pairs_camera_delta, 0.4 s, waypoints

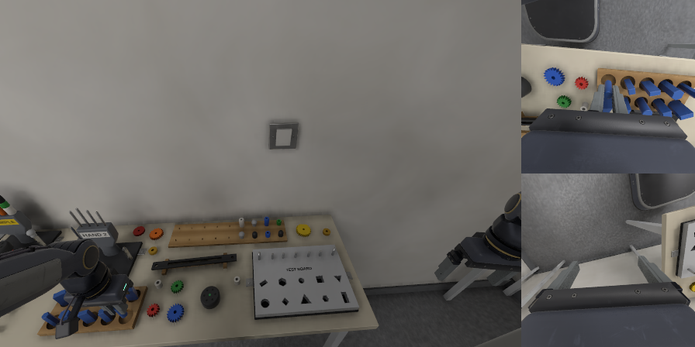R 496 248 510, 0 80 60, -99 -6 8, 110. L -357 338 533, 0 80 60, -100 4 -5, 14. Base. Camera 658, 0 -80 -60

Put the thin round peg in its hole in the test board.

R: position x=+0 y=+0 z=+0 | L: position x=+45 y=-52 z=-28 rotation rx=+0.0 ry=+0.0 rz=-0.1 grip=-14 | base forward=+0 left=+0 turn_left=+0.0
